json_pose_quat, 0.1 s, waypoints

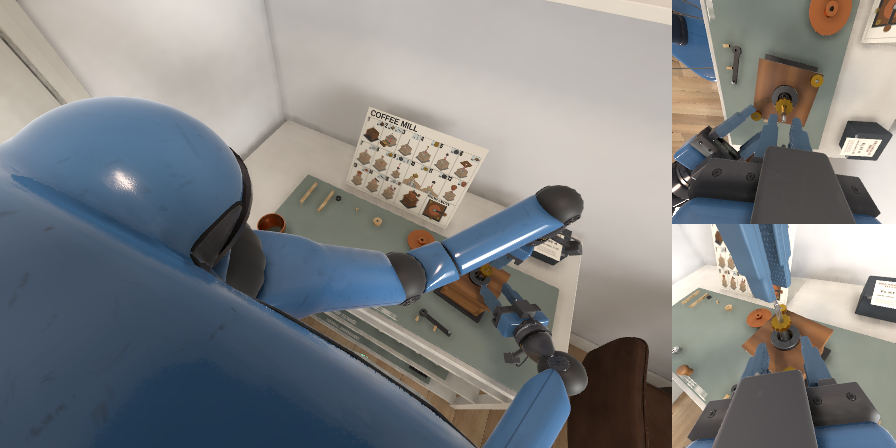R 547 -86 171, 60 65 -46, 73 -68 0, 47. L 587 -43 236, 0 0 -100, 100 9 0, 20. Base. Camera 81 47 882, 40 37 -84, 67 -74 0
{"right": {"position": [0.547, -0.086, 0.171], "rotation": [0.206, -0.785, -0.341, -0.474], "gripper": 0.047}, "left": {"position": [0.587, -0.043, 0.236], "rotation": [0.001, 0.676, 0.737, -0.002], "gripper": 0.020}, "base": [0.000, 0.000, 0.000]}

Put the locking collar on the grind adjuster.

{"right": {"position": [0.543, -0.090, 0.171], "rotation": [0.204, -0.785, -0.345, -0.472]}}
